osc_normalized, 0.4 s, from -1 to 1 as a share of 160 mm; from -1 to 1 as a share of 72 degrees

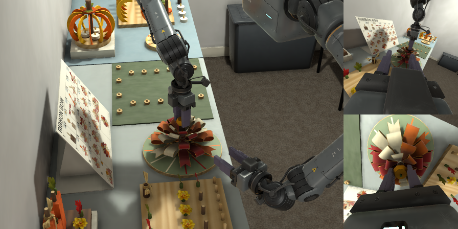R 333 -33 132, 0 1 -100, -23 97 1, 36. L 317 284 221, 33 -95 -1, -95 -33 -1, 49. Base. Camera 838 1339 1255, -26 -76 -60, -94 34 -2

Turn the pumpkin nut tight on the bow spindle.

[-0.001, 0.002, 0.000, -0.001, -0.001, 0.409, 0.01, 0.000, 0.000, 0.000, 0.000, 0.000, 0.000, -0.04, 0.000, 0.000, 0.000]
